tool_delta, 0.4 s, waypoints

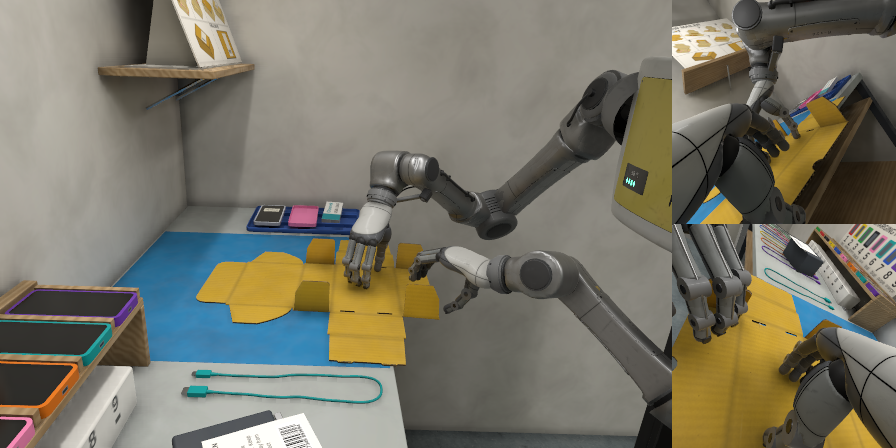R 90 445 921, 0 100 0, -49 0 -87, 66, tips 12 10 134, 25 92 135, 6 92 135, -11 93 131. L 210 436 842, -39 84 39, 60 55 -58, 68, tips 12 -8 133, 25 -92 136, 7 -92 135, -11 -93 131. Base. Camera 1316, 1 34 94, 100 -3 0

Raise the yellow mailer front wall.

R494497509499500478501t500500500i500499500m500500500r500500500 L484499527500495494499t500499501i500500500m500500500r500500500 B500500500
